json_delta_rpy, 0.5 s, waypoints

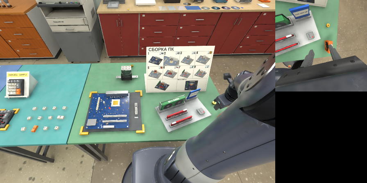R 334 -262 170, 21 -23 -95, 30 -91 28, 52. Base. Head 0 52. Camera 15 153 688, 62 0 -79, 0 -100 0

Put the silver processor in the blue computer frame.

{"arm": {"position": {"x": 45.0, "y": 26.6, "z": -106.9}, "rotation": {"roll": 13.4, "pitch": 11.8, "yaw": 2.3}}, "base": {"forward": 0.1, "left": 0.1, "turn_left": 0.0}}
